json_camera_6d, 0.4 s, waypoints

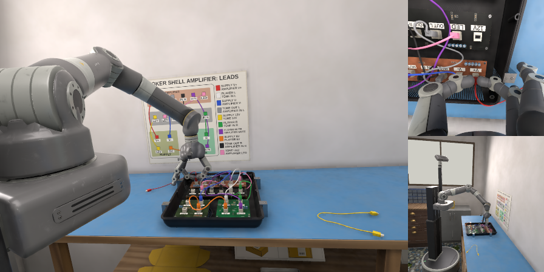R -38 195 1031, 9 98 19, -99 6 15, 4, tips 0 -15 159, 30 96 176, 0 12 161, -30 95 175. Base. Camera 437, -8 -98 -19
{"arm": {"position": [-0.038, 0.195, 1.031], "rotation": [-0.133, 0.204, -0.970, -0.987, 0.064, 0.149], "gripper": 0.004, "thumb": [0.000, -0.015, 0.159], "index": [0.030, 0.096, 0.176], "middle": [0.000, 0.012, 0.161], "ring": [-0.030, 0.095, 0.175]}, "base": [0.000, 0.000, 0.000]}

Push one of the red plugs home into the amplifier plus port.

{"arm": {"position": [-0.038, 0.195, 1.031], "rotation": [-0.133, 0.201, -0.971, -0.987, 0.060, 0.148], "gripper": 0.014, "thumb": [0.000, -0.020, 0.158], "index": [0.030, 0.125, 0.157], "middle": [0.000, 0.018, 0.160], "ring": [-0.030, 0.122, 0.159]}, "base": [0.000, 0.000, 0.000]}
